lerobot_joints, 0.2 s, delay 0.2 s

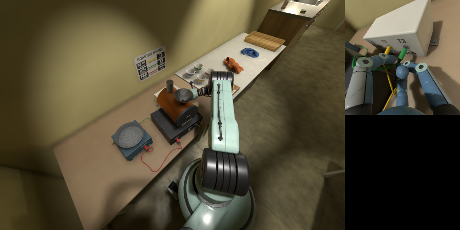R joints 55 76 63 74 77 10, 488 -367 43, 69 58 -44, 0 -61 -79, 20, tips 0 -25 140, -8 -3 135, 18 -10 95. Torso joints 281. Base. Camera 25 161 772, 42 -40 -82, -68 -73 0
{"j1.pos": 54.5, "j2.pos": 75.6, "j3.pos": 62.9, "j4.pos": 74.4, "j5.pos": 76.6, "j6.pos": 9.9, "grip.pos": 14, "thumb_x.pos": 0.0, "thumb_y.pos": -24.9, "thumb_z.pos": 139.8, "index_x.pos": -7.6, "index_y.pos": -3.1, "index_z.pos": 134.9, "middle_x.pos": 17.9, "middle_y.pos": -10.4, "middle_z.pos": 95.3, "t1.pos": 281.5, "forward.pos": 0.0, "left.pos": 0.0, "turn_left.pos": 0.0}

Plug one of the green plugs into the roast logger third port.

{"j1.pos": 54.5, "j2.pos": 75.5, "j3.pos": 63.0, "j4.pos": 74.4, "j5.pos": 76.6, "j6.pos": 9.9, "grip.pos": 11, "thumb_x.pos": 0.0, "thumb_y.pos": -24.7, "thumb_z.pos": 139.7, "index_x.pos": 1.5, "index_y.pos": 0.6, "index_z.pos": 142.4, "middle_x.pos": 17.8, "middle_y.pos": -10.6, "middle_z.pos": 95.5, "t1.pos": 281.5, "forward.pos": 0.0, "left.pos": -0.2, "turn_left.pos": 0.0}
